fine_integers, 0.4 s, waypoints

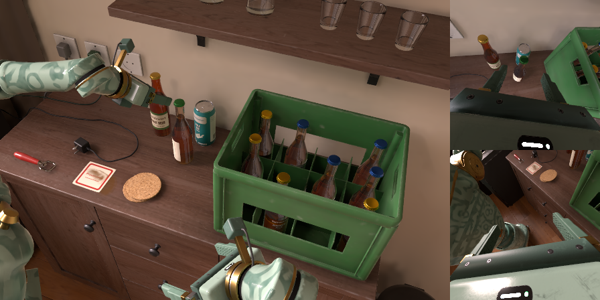R 447 -9 1114, -34 69 -64, 93 34 -12, 110. L 520 457 1125, 67 32 -68, 43 -90 0, 71. Camera 353 -314 1750, 29 62 -73, 91 -41 1
44677,-869,111401,-13797,-18640,-4936,11000,51970,45743,112453,-26558,-6002,-11696,7100

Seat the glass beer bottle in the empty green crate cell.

44647,-821,111427,-13785,-18647,-4944,11000,53717,46419,111458,-26043,-6395,-12158,7100
